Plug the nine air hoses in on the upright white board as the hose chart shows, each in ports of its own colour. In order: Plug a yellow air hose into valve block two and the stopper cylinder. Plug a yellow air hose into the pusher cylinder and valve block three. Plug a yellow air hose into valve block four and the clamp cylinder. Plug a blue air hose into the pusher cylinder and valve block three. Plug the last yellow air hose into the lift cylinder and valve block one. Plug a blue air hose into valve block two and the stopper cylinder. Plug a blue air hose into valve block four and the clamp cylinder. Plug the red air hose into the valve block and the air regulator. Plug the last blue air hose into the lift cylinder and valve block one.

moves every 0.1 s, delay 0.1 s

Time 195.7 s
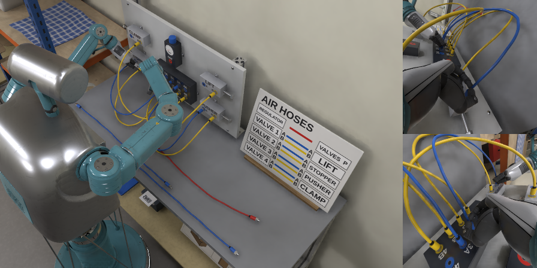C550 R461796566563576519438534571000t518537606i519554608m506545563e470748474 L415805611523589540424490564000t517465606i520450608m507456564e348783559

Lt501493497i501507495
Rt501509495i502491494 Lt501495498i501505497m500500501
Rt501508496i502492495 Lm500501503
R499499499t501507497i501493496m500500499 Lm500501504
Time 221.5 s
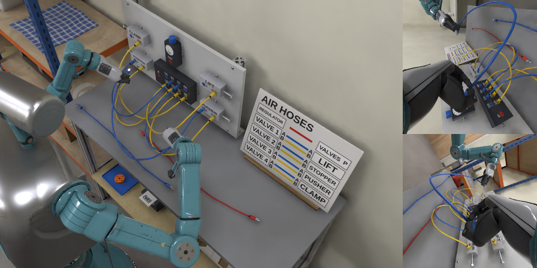C550 R475776471515587548438471573000t518537606i519554608m507545562e481777372 L424760541541570558421495562000t517463606i519446609m506455563e348781528

B502501500
B511502500
B525505500
B539507501
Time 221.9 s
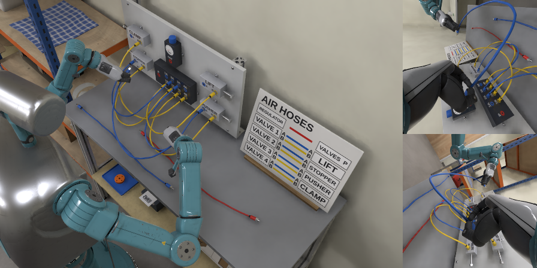C550 R476775473515586548438471573000t518537606i519554608m507545562e482777374 L425759543541570559421495562000t517463606i519446609m506455563e349781530

B548509501
B549510500
B543509500
B531506501
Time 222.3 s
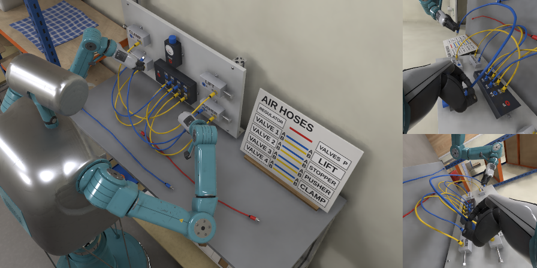C550 R489776492515587548438471573000t518537606i519554608m507545562e493777390 L438760561541570558421495562000t517463607i519446609m506455563e360781547

B515502500
hold
hold
hold
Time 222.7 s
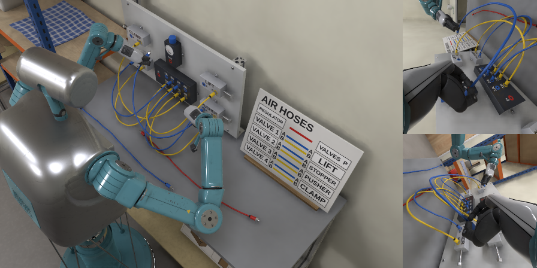C550 R492775496515587548438471573000t518537606i519554608m507545562e498777398 L441760566541570558421495562000t517463607i519446609m506455563e365781554

hold
hold
hold
hold
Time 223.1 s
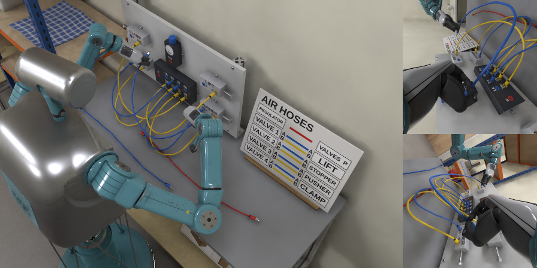C550 R492776496515587548438471573000t518537606i519554608m507545562e498777397 L441760566541570558421495562000t517463607i519446609m506455563e365781553

hold
hold
hold
hold
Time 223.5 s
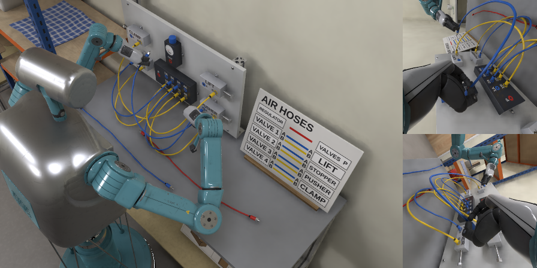C550 R492776496515587548438471573000t518537606i519554608m507545562e498777397 L441760566541570558421495562000t517463607i519446609m506455563e365781554

Le510506493
Le519510486
Le522510484
Le516507488
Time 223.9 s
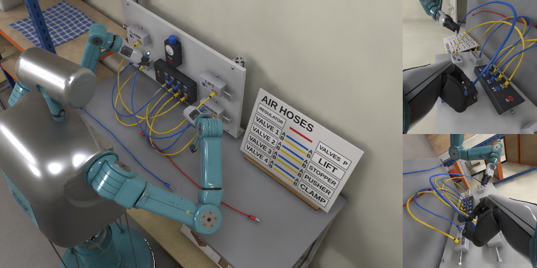C550 R492775496515587548438471573000t518537606i519554608m507545562e498777397 L441760566541570558422495562000t517463607i519446609m506455563e369783551

hold
hold
R496496501 L497500503500500501500
R491493504 L494500506499500502500e491495508
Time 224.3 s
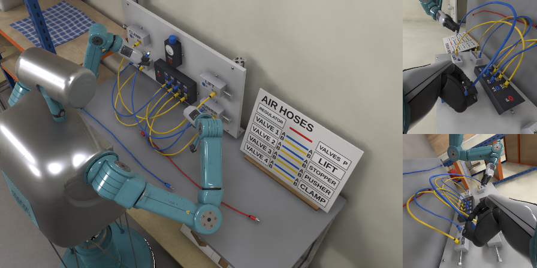C550 R492775496515587548438471573000t518537606i519554608m507545562e498777397 L441760566541570558421495562000t517463607i519446609m506455563e373785548

R484489509 L488499513497500503500e483491514
R479488515 L483499519496500504500e477487518
R476492523 L477499525495500505500e471483520
R475498530 L474500529494500506500e466480521
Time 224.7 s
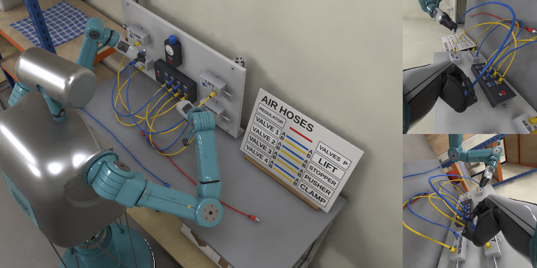C550 R485771501515587548438471573000t518537606i519554608m507545562e499776403 L435760572537574555422493562000t517463607i519446609m506455563e367781553

R476505536 L472500531493500506500e464477520
R479512540 L472500532493500506500e465475517
R482517541 L472500531494500507500e467473514
R485519540t500507497i501494497 L474500529494500506500e472474511
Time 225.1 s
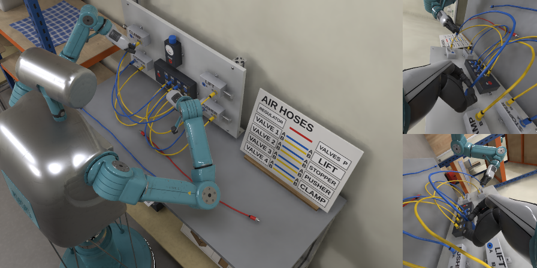C550 R475774517515587547438471573000t518537606i519554608m507545562e497779419 L423760585530583548422492563000t517463607i519446609m506455563e352772561

R487518536t501508496i502493496 L477499526495500505500e481481507
R490516531t501509496i502492495 L481499522496500504500t501494497i501506496e487484505
R494512523t501510495i502491494 L486500516497500504500i501506497e491486504
R496507514t501511494i501490493 L491500510498499503500e494489503
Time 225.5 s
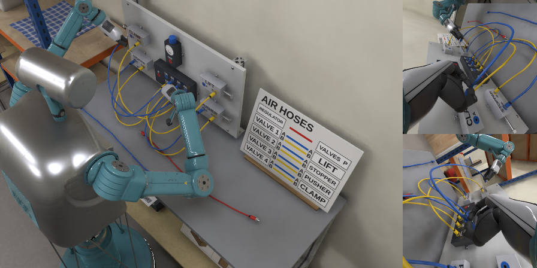C550 R470782531515587547438471573000t518537606i521554608m507545562e492782431 L413760595524588541423491563000t517463606i519446609m506455563e343763564

R498503506t500509495i499491495 L496500505
R500501502t500505497i498494497 L499500501
Ri501495498
Ri501495497
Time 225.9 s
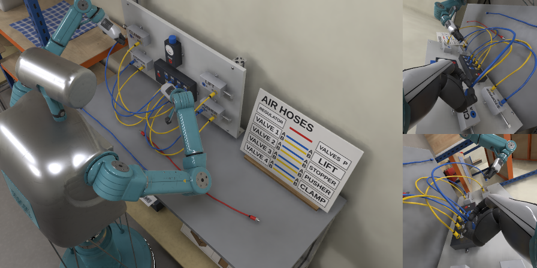C550 R469783534515587548438471573000t518537606i519554608m507545562e490782434 L412761597522589540423490563000t517463607i519446609m506455563e341760565

Rt500505498
hold
hold
L500500499
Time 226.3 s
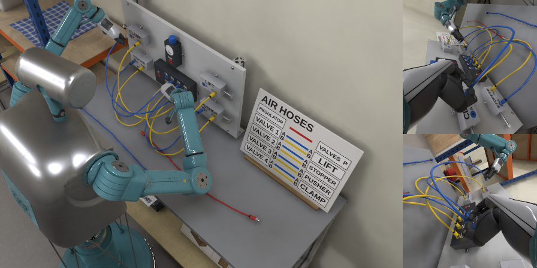C550 R469783534515587548438471573000t518537607i519554608m507545562e490782434 L412761597522589541423490563000t517463607i519446609m506455563e341760565

hold
hold
hold
hold
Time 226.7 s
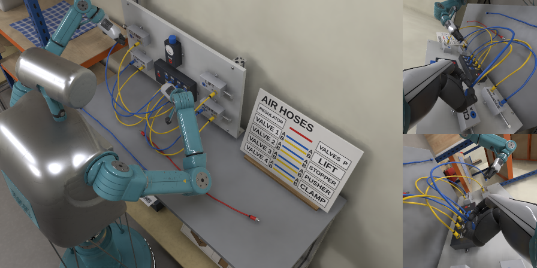C550 R469783534515587548438471573000t518537607i519554608m507545562e490782434 L412761597522589541423490563000t517463607i519446609m506455563e341760565

hold
Le505502500
Le515510498
Le523515496
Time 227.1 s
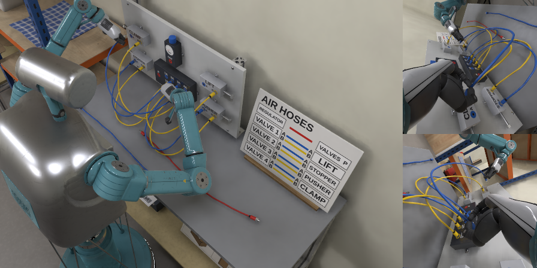C550 R469783534515587548438471573000t518537607i519554608m507545562e490782434 L411760597522589541423490563000t517463607i519446609m506455563e342761565

Le526515495
Lt501493497i501507496e527513495
Lt502492496i502508495e524510495
Lt502490495i502509494
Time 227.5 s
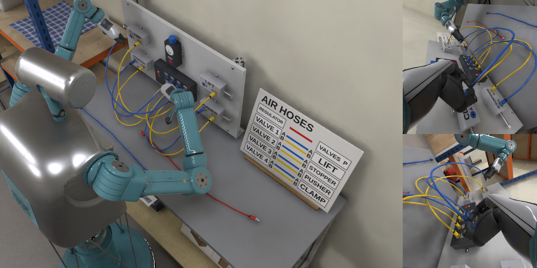C550 R469783534515587548438471573000t518537607i519554608m507545562e490782434 L411761597522589540423491563000t517463607i519447609m506455563e352767563

Lt501493497i501507496
R499500500 Lt501495498i500505497
hold
Lt501495497
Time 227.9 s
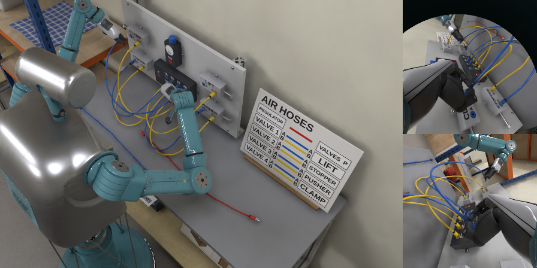C550 R469783534515587548438471573000t518537607i519554608m507545562e490782434 L411761597522589541423490563000t517463607i519446609m506455563e355768562

hold
hold
hold
R499503505 L497500504499501501500
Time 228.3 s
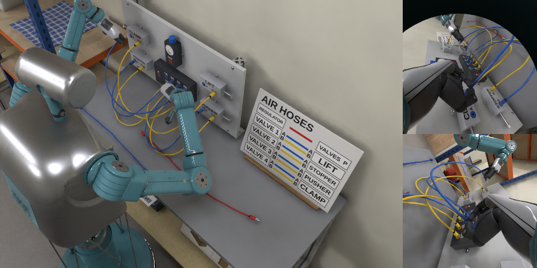C550 R469783534515587548438471573000t518537607i519554608m507545562e490782434 L411761597522589541423490563000t517463607i519447609m506455563e355768562

R498506510 L495501507498501501500e494493503
R497510516500499500500 L493504511497500502500e489490505
R497514519 L493507514497500503500e487489505
R500517520 L496511516497500503500e489490504
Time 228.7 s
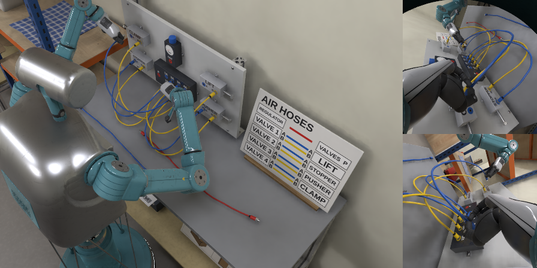C550 R468786539514587548437471572000t518537607i519554608m507545562e489782437 L409762600520590538423491564000t517463607i519447609m506455563e353766563

R502519519 L499514515497500502500e491491503
R503518515 L502516512498500502500e492494502
R504515511 L504514509e494495502
R503510508 L504511506e495497501
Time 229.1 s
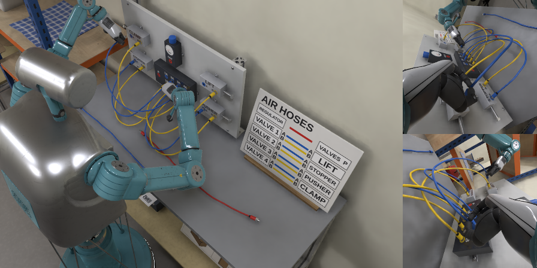C550 R469794546514587548437471572000t518537607i519554608m507545562e485783441 L409768606517592534424490564000t517463607i519447609m506455563e349762565

R502506505 L502507503499500500500e497497501
hold
L500501500500500500500
hold
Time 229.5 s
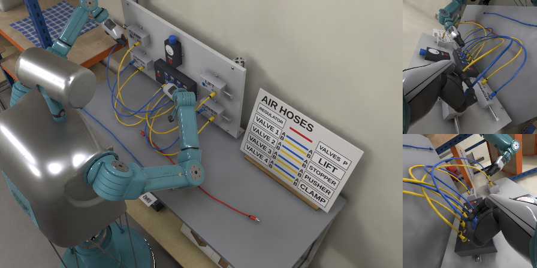C550 R470796548514587548437471572000t518537607i519554608m507545562e484784442 L410770607517593533424491564000t517463607i519447609m506455563e347761565

hold
hold
R500502502 L501499501
R501503505 L503499502
R501504508 L504499502
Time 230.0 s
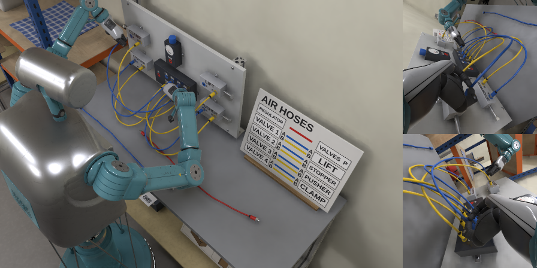C550 R470797548514587548437471572000t518537607i519554608m507545562e484784442 L410770607517593534424490564000t517463607i519447609m506455563e347761565

R501504509 L504499503
R501505509 L504498503
R502503508 L505499503
R503501506 L505499504
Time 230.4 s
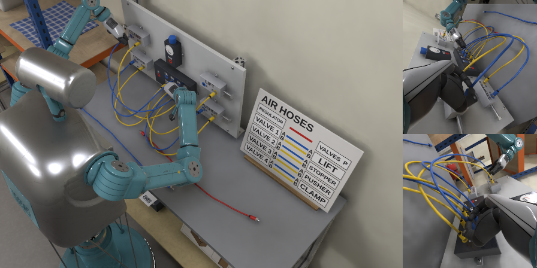C550 R470798552514587548437471572000t518537607i519554608m507545562e483783445 L412770608517593534424491564000t517463607i519447609m506455563e349759566

R504500504 L505500505
R504500503
R503500502t501506497i501494497 L502500502
R503498500t501508496i502493496 L502500503t501493497i501506496
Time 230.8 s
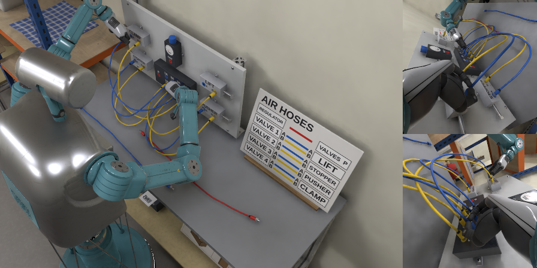C550 R471799554514587548437470572000t518537607i519554608m507545562e482782446 L413770610517593534424490564000t517463607i519447609m506455563e352758566

R504496498i502492495 L502501503t501494497
R505495498t501510495i502491495 L502501504t501493497i501507496
R506495498t501510494i501490494 L502501504t501492496i501508495
R507496499t500511494 L502501504t501491496
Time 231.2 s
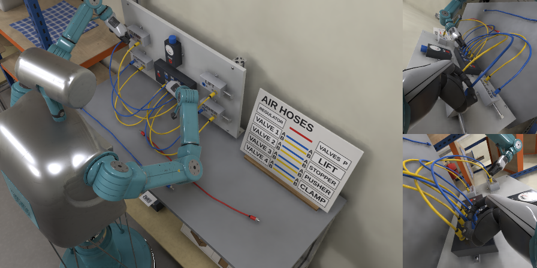C550 R472797553514587548437470572000t519537607i523553608m507545562e483782446 L413770610517593534424490564000t517463606i519447608m506455563e352758566

R508497500 L503501505t501490495i502510494
R510497503 L506501506t501489495
R512499505 L508501507
R513500506500501500500 L509501507
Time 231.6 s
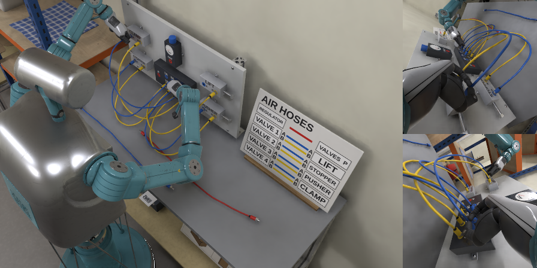C550 R473796552514587548437470572000t517537606i519554609m507545562e484781446 L414770611517593533424490564000t518463606i520447608m506455563e353757566

R513500507 L509502508
R513500507
L509503507
L506502504
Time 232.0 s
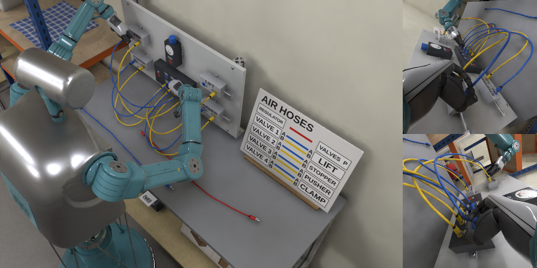C550 R475796553513587547437471572000t518537606i519554608m507545562e484780447 L415770612517593534424490564000t518463606i520447608m506455563e355756566

R509499503 L504501503
R505499501 L502501501
R502499499 L499501499
R500499498 L498501498
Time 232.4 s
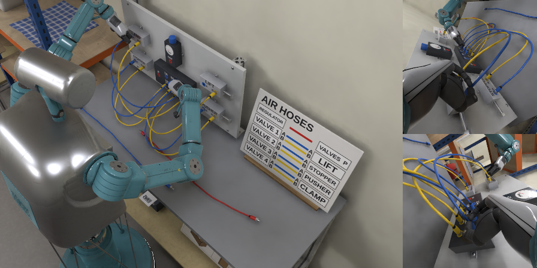C550 R475796553514587548437471572000t517537606i519554609m507545562e484780446 L415770612517593534424490564000t518462606i520447608m506455563e354756566

R499499497 L498500497t501489494
R499499498 Lt501491495i500509494
L499500498t501492496i500508495
hold
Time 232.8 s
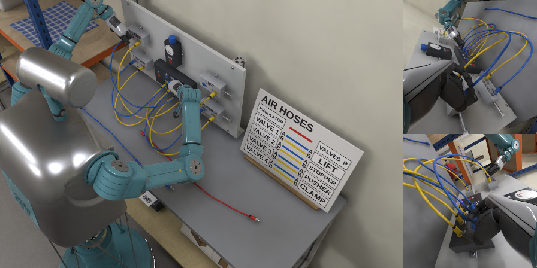C550 R474796553514587548438471572000t517537607i519554609m507545562e484781446 L414770612517593534424491564000t519462606i524447608m506455563e353757566

L498500498t499495498i496504498m500500502
Lt501496498m500501503
Lt501495497i501506496m500501504
Lt501494497
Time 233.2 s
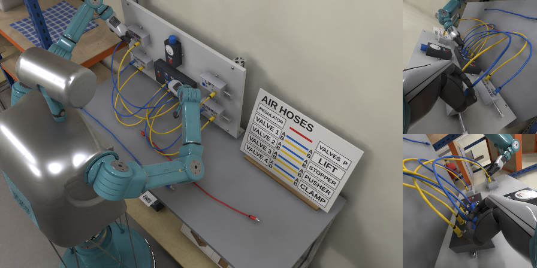C550 R474796552514587548438471572000t517537607i519554609m507545562e484781446 L414770611517593534424491564000t517462607i519446609m506456565e352757566

Li502507496
Lt502493496i502508495
Lt502492496
Lm500500499
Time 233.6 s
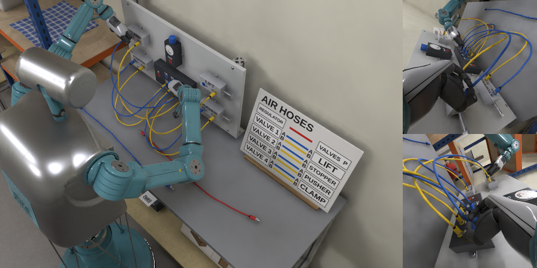C550 R474796552514587548438471572000t517537607i519554609m507545562e484781446 L414770612517593534424491564000t517462607i520447609m506456567e353757566

Lt501491495i500509494e508506498
Lm500500498e513509497
Li501508495e513508497
Li502509494
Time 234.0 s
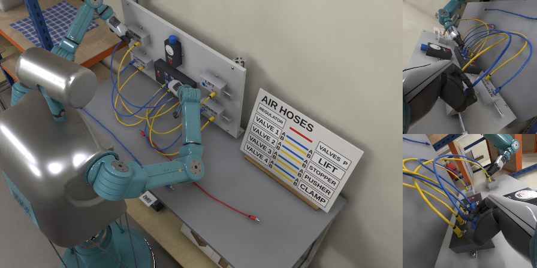C550 R474796552514587548438471572000t517537607i519554609m507545562e484781446 L414770611517593533424491564000t517462607i519447609m506456565e355759565

hold
Lt501492496i499508495
Lt500495498i498505497
Lt500496498m500500502
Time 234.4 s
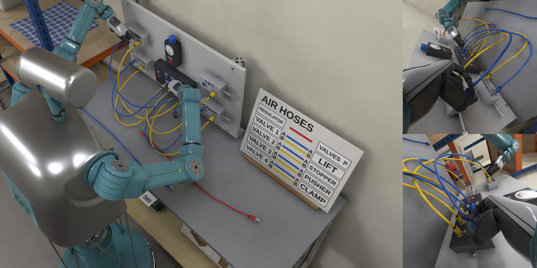C550 R474796552514587548438471572000t517537607i519554609m507545562e484781446 L414770612517593534424491564000t518462607i520447609m506456565e357760565

Lt501495498m500500503
Lt501494497i501506496
hold
Lt501493496i501507495
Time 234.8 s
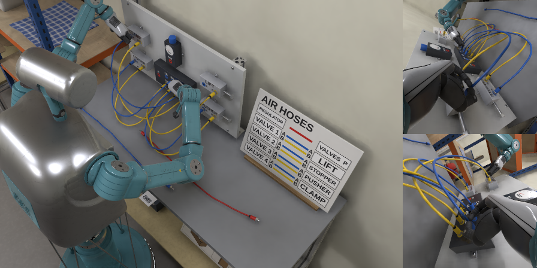C550 R474796552514587548438471572000t517537607i519554609m507545562e484781446 L414770611517593534424490564000t517462607i520447609m506456567e357760565

Rt502509495i502491494m500500501 Lt501494497i500505496
Rt501503497i501498496m500499506 Lt501499498i500500498m500500503
Rt500497499i499505498m500500508 Lt501504500i499494499m500500506
Rt500495500i499508499m500501508 Lt501506501i499492499m500500502
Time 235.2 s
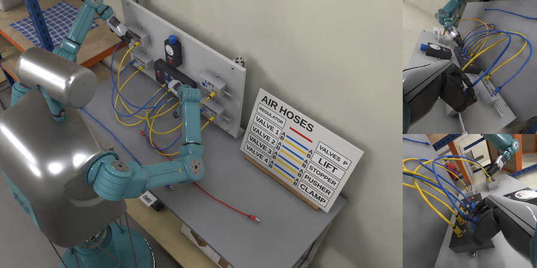C550 R474796552514587548438471572000t518537606i520555608m507544566e484781446 L414770611517593534424490564000t517463607i519445609m506456569e357760565

Rt500494501i498507500m500500506 Lt501505500i499493499m500500502
Rt500497501m500500502 Li499496500m500500502
Ri499501500m500499503 Lt500501499i500499500m500500502
Lm500500502
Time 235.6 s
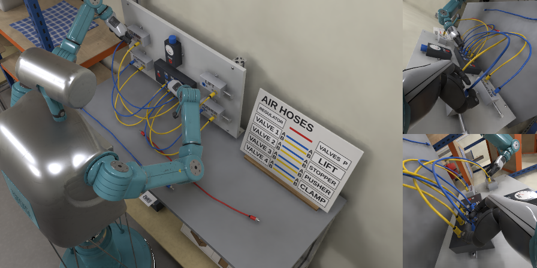C550 R474796552514587548438470572006t517532607i518562608m507544573e484781446 L414770611517593534424490564006t518468607i518438608m506456573e357760565

R500497498500501500500 L499497499500499500500
R499492495501503500500 L498492497500497499500
R497488490502506499500 L498487493501495498500e489501501
R496485484503509498500 L497484488501492497500e482502501
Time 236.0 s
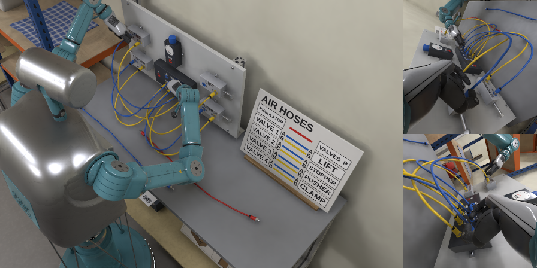C550 R474794551516586548440470574006t517532607i518562608m507543575e485781445 L413768610517592534422491562006t518468606i518438608m506456574e357760565

R495486478504512498500 L497486484502489497500e477506499
R495489474505515498500 L498490482502487496500e478510497
R495494471505517498500 L499496480501486495500
R495499470505517498500 L499501479501485495500
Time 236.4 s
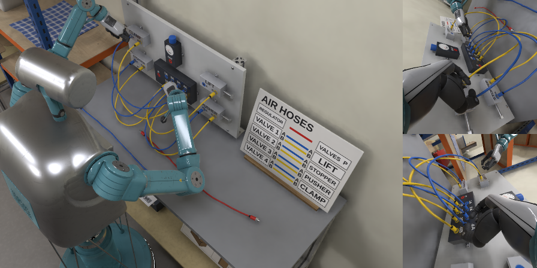C550 R472788541528583549454467582006t517532607i518562608m507543575e485787437 L412763604515591540412493547006t518468606i518438608m506456574e348763565

R495502470505517497500 L499504479502485495500
R495502470505517497500 L500505479502485495500
R494502469505517497500 L500506479502485495500
R495502469505518497500 L501507479502486495500
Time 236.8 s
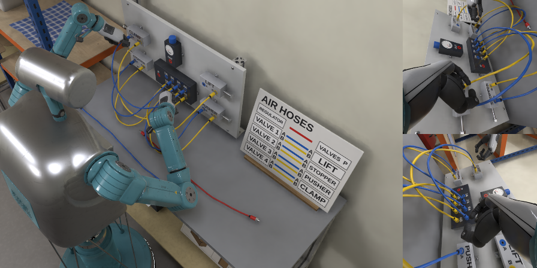C550 R471788528542578547474461588006t517532607i518562608m507543575e479796428 L412764595512588546404499526006t518468606i518438608m506456574e341770561

R495503471505518497500 L501508480501486496500
R496505472505517498500 L502510481501485496500
R498507473504517498500 L503512482502485495500
R500510474504518497500 L505514482502485495500
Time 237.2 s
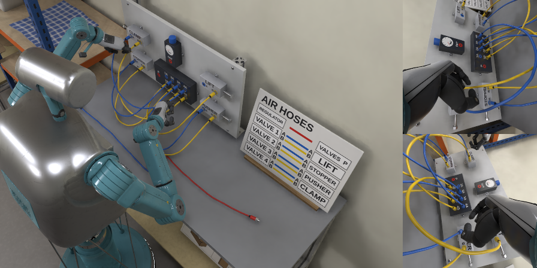C550 R470789517554573541493455589006t517532607i518562608m507543575e469805420 L412767588508587549400504508006t518468606i518438608m506456574e338777557

R502512475505518497500 L505516483502485495500
R504514475505517497500 L506517485502485496500
R506514473504517497500 L507519486502485496500
R509513471504517497500e483506477 L508522487502485496500
